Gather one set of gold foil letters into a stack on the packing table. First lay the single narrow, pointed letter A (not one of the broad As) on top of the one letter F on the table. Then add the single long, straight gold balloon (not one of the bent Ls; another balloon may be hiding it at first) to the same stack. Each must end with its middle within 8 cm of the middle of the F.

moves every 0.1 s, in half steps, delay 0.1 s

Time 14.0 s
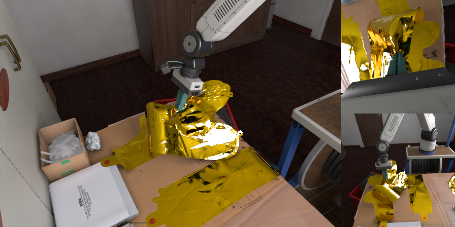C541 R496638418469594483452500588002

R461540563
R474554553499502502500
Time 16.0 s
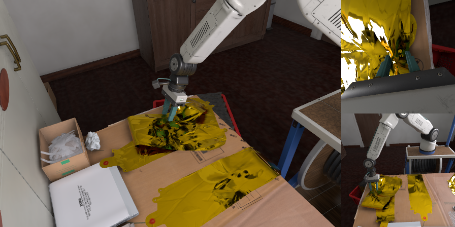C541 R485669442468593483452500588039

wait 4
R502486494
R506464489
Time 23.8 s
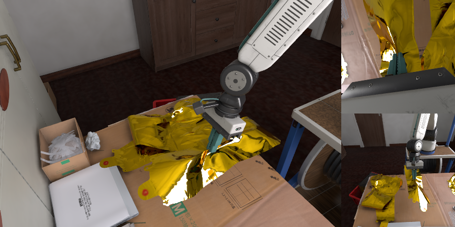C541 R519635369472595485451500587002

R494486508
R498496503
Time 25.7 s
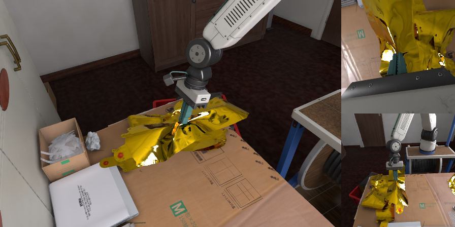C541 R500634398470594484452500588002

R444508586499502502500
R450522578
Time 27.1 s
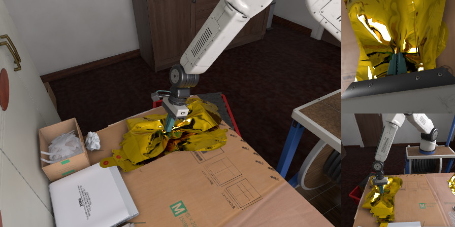C541 R486669422468593483454500589002

hold
hold
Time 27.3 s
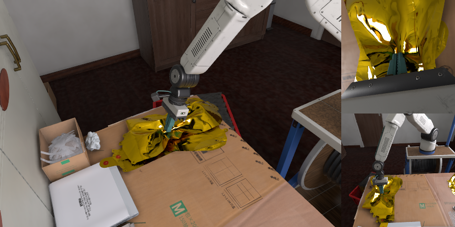C541 R486669422468593483454500589002

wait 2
R501504498501500498538
hold
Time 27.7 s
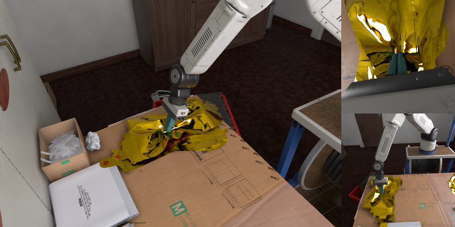C541 R486669422468593483454500589002

R500504500500500500500
hold
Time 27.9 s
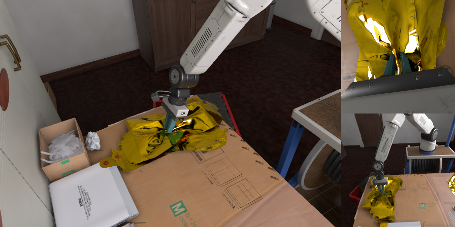C541 R486669422468593484454500589030

hold
hold
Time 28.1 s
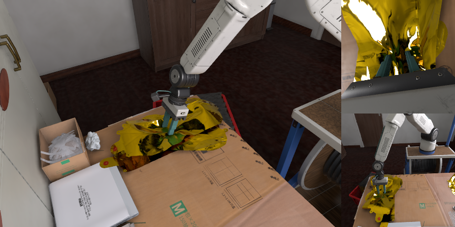C541 R486669423468593484454500589039

R501494498
R501474498
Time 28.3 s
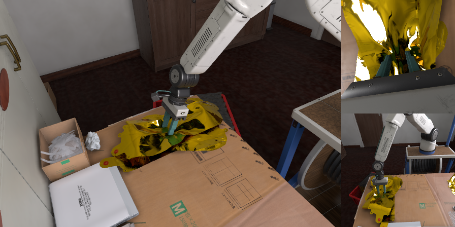C541 R486669423468593483454500589039

R504446498
R511420496
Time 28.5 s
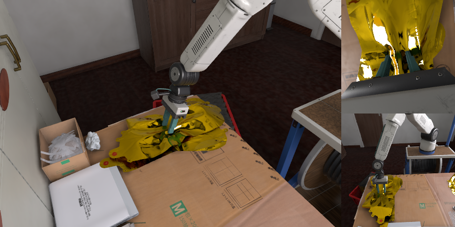C541 R486665422468593483454500589040

R522408491
R537408487
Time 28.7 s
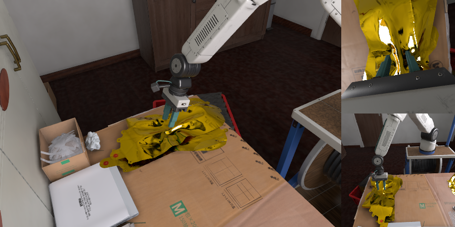C541 R487656422468593484454500589040

R553414482
R567422477
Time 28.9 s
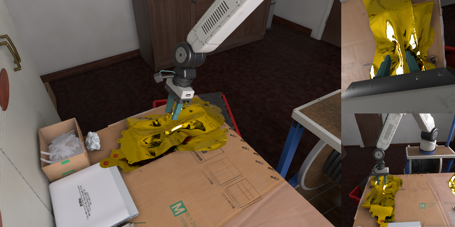C541 R494644420468593484454500589040

R572432476
R571438478
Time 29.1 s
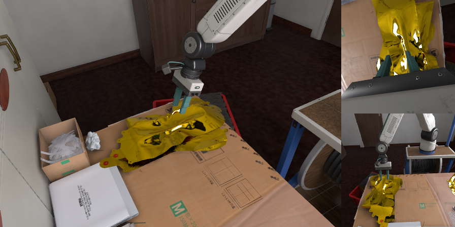C541 R500638418468593484454500589040

R560450480
R543464485
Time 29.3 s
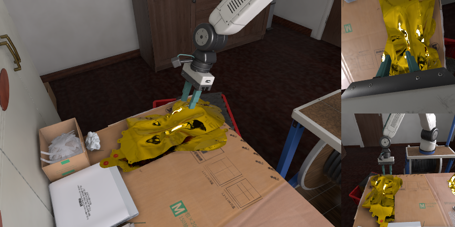C541 R507631416468593484454499589040

R524480491
hold
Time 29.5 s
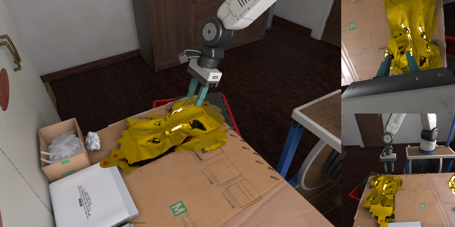C541 R512627414468593484454500589040

hold
R500500500
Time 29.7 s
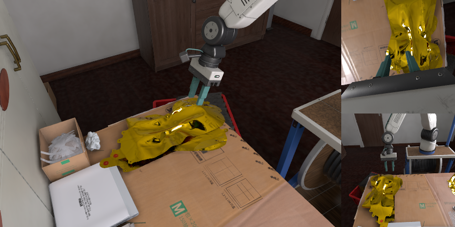C541 R512627414468593484454500589040

hold
hold
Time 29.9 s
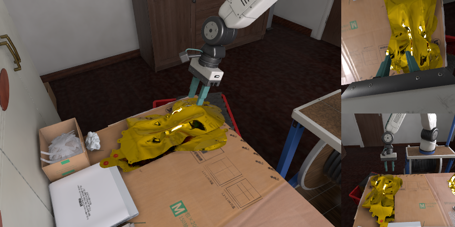C541 R512627414468593484454500589040

hold
hold
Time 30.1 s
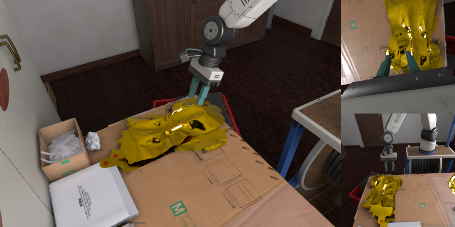C541 R512627414468593484454500589040

hold
hold
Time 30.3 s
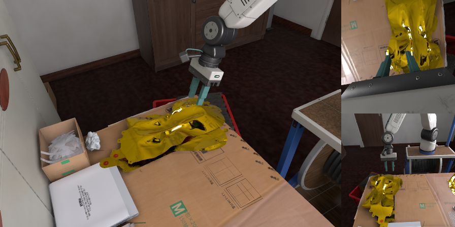C541 R512627414468593484454500589040

done
